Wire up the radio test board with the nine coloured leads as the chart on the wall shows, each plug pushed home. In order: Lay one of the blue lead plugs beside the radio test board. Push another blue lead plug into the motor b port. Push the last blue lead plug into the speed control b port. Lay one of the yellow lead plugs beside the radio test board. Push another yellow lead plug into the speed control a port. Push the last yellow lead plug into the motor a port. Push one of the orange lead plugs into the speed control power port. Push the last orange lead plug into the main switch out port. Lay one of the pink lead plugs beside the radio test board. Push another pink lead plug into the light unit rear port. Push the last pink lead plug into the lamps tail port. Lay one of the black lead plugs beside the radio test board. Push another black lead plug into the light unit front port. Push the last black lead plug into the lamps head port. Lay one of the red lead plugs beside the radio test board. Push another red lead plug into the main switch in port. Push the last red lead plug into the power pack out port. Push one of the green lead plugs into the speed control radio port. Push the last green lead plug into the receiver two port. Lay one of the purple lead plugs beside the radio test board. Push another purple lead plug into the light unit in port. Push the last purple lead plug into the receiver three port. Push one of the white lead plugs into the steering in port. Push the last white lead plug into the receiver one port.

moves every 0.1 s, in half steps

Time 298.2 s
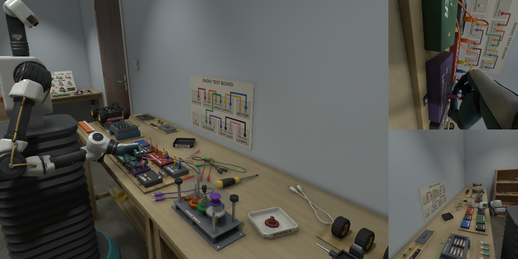C518 R442626500568556453561492579000t515537605i519557608m506546562r490543556l478542551e334599455

R497504499
R496500502t506522486
R496494502
R496490502
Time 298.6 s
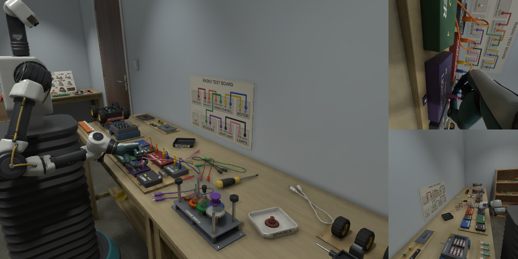C518 R442625500568556453561493579000t516536606i519557608m506546562r490543556l478542551e334600455

hold
hold
R496498502
R496502502
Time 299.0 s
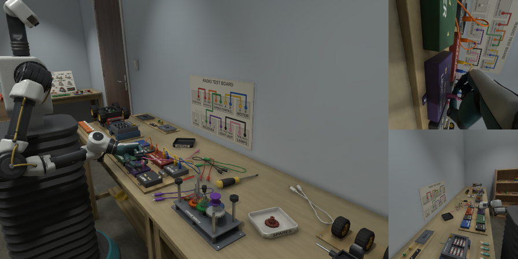C518 R442625500568556452561493579000t517536606i519557608m506546562r490543556l478542551e334600455

hold
hold
Rt504517489i504481486
R496498502t501506497i501493496
Rt500499500i500501500
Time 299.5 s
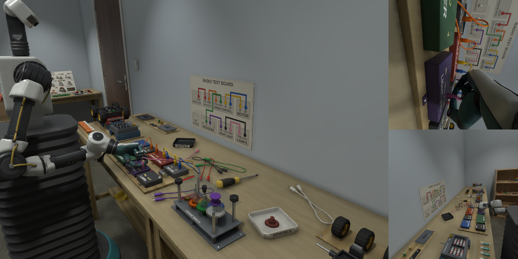C518 R442625500568556453561493579000t516536606i518558608m506546562r490543556l478542551e334600455

Rt500497500i500503500
Rt500495501i500505500
Rt501494500i500505499m500499505r500498504l500498503
R501498502t501497500i499504499m500499506r500499503l501497505
